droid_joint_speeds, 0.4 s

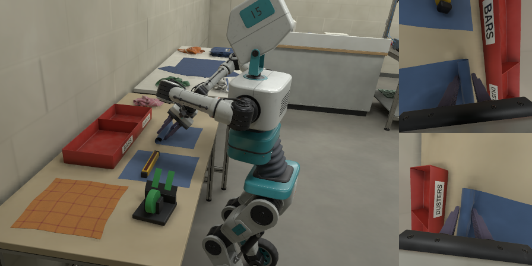R joints 103 42 -123 116 43 -49 -8, 552 -140 29, 62 17 -77, -74 -21 -64, 37. L joints 98 0 -114 98 57 -84 31, 515 -6 30, 62 17 -77, 74 21 64, 37. Torso joints 292. Base. Camera -272 1360 770, 36 -84 -42, -91 -41 5

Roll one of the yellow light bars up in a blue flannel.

[0.26, -0.19, -0.03, -0.28, 1.16, -0.05, -0.72, 0.60, -0.02, 0.17, 0.28, -0.16, 0.51, 0.11, -0.48, 0.60, 0.000, 0.000, 0.000, 0.000]
